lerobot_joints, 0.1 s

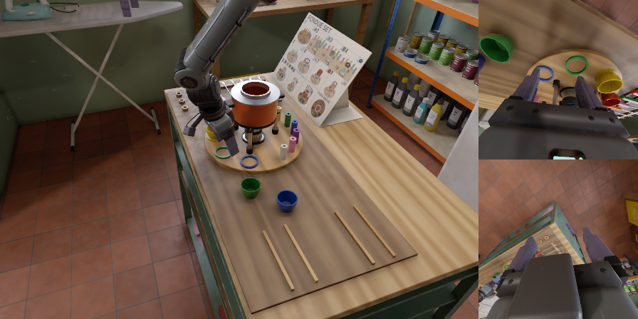R joints 25 -6 -14 79 1 -105 15, 554 -106 318, 0 0 -100, 0 -100 0, 94. L joints 10 66 -66 89 -49 -12 -48, 163 413 101, -25 -16 -96, 55 -83 -1, 70. Torso joints 772. Base. Camera 95 1215 735, 3 -76 -65, -100 -4 0
{"right_j1.pos": 25.1, "right_j2.pos": -6.5, "right_j3.pos": -14.1, "right_j4.pos": 79.1, "right_j5.pos": 1.0, "right_j6.pos": -105.0, "right_j7.pos": 14.5, "right_grip.pos": 100, "left_j1.pos": 9.9, "left_j2.pos": 66.5, "left_j3.pos": -66.2, "left_j4.pos": 89.3, "left_j5.pos": -48.5, "left_j6.pos": -11.9, "left_j7.pos": -48.4, "left_grip.pos": 74, "t1.pos": 771.8, "forward.pos": 0.0, "left.pos": 0.0, "turn_left.pos": 0.0}

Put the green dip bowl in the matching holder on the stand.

{"right_j1.pos": 25.1, "right_j2.pos": -6.5, "right_j3.pos": -14.1, "right_j4.pos": 79.1, "right_j5.pos": 1.0, "right_j6.pos": -105.0, "right_j7.pos": 14.5, "right_grip.pos": 100, "left_j1.pos": 5.6, "left_j2.pos": 70.0, "left_j3.pos": -66.2, "left_j4.pos": 84.3, "left_j5.pos": -42.7, "left_j6.pos": -4.5, "left_j7.pos": -50.2, "left_grip.pos": 74, "t1.pos": 771.8, "forward.pos": 0.1, "left.pos": 0.1, "turn_left.pos": 0.0}
